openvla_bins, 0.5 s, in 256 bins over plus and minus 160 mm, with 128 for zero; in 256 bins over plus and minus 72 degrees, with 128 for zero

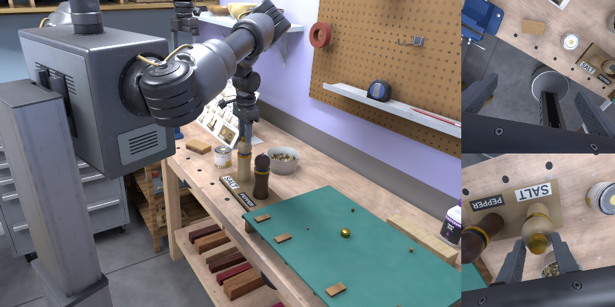R 52 -60 1274, -1 89 45, -45 -41 79, 37. L -172 -395 1340, -1 89 45, 72 32 -61, 110. Base. Camera 725, 1 -89 -45

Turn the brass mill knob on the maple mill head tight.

128 128 128 128 128 128 0 128 128 128 128 128 128 255 128 128 128
